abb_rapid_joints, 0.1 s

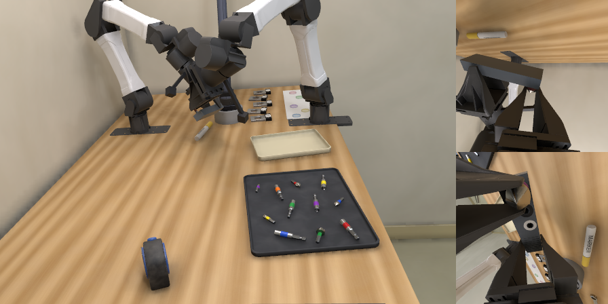R joints 62 -22 134 32 77 -101, 215 -17 117, 7 61 -79, -19 -77 -61, 31. L joints 41 16 92 51 33 -70, 287 -56 146, -40 -76 -51, 86 -50 7, 18. Camera 1298 145 466, -91 -11 -41, -8 99 -9
T_ROB_R: MoveAbsJ [62.1,-22.5,134.4,32.0,77.3,-101.3], vmax, fine, tool0;
T_ROB_R: g_MoveTo 31.4;
T_ROB_L: MoveAbsJ [40.8,16.5,91.7,50.9,32.8,-70.5], vmax, fine, tool0;
T_ROB_L: g_MoveTo 17.6;

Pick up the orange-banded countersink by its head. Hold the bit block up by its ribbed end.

T_ROB_R: MoveAbsJ [61.9,-22.5,134.2,32.1,77.4,-101.4], vmax, fine, tool0;
T_ROB_R: g_MoveTo 65.3;
T_ROB_L: MoveAbsJ [40.8,16.5,92.1,50.4,33.1,-67.5], vmax, fine, tool0;
T_ROB_L: g_MoveTo 7.5;
